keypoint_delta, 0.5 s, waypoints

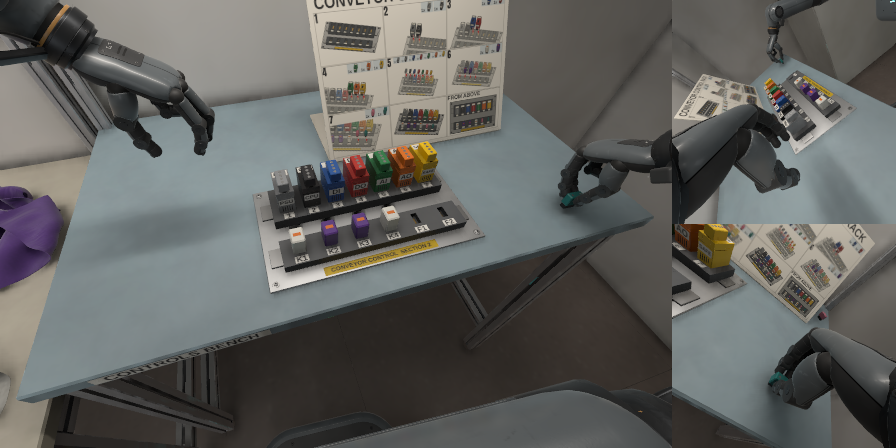R 428 395 380, 1 100 0, -27 0 96, 7, tips 17 33 122, 24 57 125, 6 56 125, -13 40 61. L -227 270 355, -1 100 0, -97 -1 -23, 44, tips 17 -17 123, 26 -77 124, 6 -77 125, -13 -40 67. Base. Camera 1315, 0 79 62, 100 0 0

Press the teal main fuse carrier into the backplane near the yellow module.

R439474523510501510498501487t506539479i498476489m500479488r500501496 L500500500504500501495500499t500500500i500500500m500500500r500500499 B500500500
